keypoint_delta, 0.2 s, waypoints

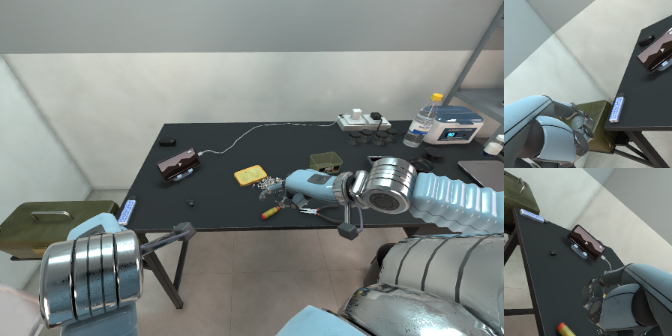R 93 443 352, 0 100 0, -73 0 69, 0, tips 34 119 86, 31 167 127, 6 62 69, -9 58 63, -21 57 57. L -239 396 207, 3 100 -3, 73 -4 -69, 0, tips 34 -119 85, 32 -167 127, 6 -63 69, -9 -58 62, -21 -58 56. Camera 1314, 0 66 75, 100 0 0

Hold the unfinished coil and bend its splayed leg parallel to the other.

R500519500499501500499501500t500500500i500500499m500500500r500500501l501500500 L497526503504500496504501496t500500500i500500499m500500500r499501500l500500500
